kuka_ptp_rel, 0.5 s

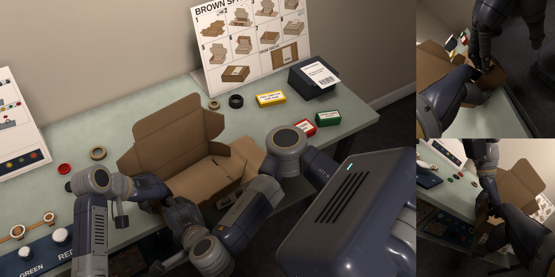R joints -11 80 -96 100 28 -108 109, 419 105 861, 32 -1 -95, 95 -7 32, 96, tips 15 -12 123, 20 104 125, 4 107 126, -13 107 121, -28 105 102. L joints 35 59 -58 75 87 -89 -65, 514 113 826, 5 -7 -100, 8 99 -7, 6, tips 16 -40 123, 21 -61 125, 5 -60 123, -12 -57 121, -27 -62 109. Torso joints 465. Base. Camera -47 258 1758, 57 -31 -76, -50 -87 -2

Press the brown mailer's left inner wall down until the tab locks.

R: PTP_REL {A1 -0.23, A2 0.03, A3 0.11, A4 -0.36, A5 0.05, A6 0.09, A7 -0.13}
R: GRIP(86.0)
R: SET_index({index_x 1.5, index_y 3.2, index_z -0.3})
L: PTP_REL {A1 -0.04, A2 0.03, A3 0.02, A4 -0.14, A5 0.03, A6 0.00, A7 -0.08}
L: GRIP(0.0)
L: SET_thumb({thumb_x -0.4, thumb_y 2.1, thumb_z 1.2})
L: SET_index({index_x 0.5, index_y -5.3, index_z 2.0})
L: SET_little({little_x 0.0, little_y -1.3, little_z 0.0})
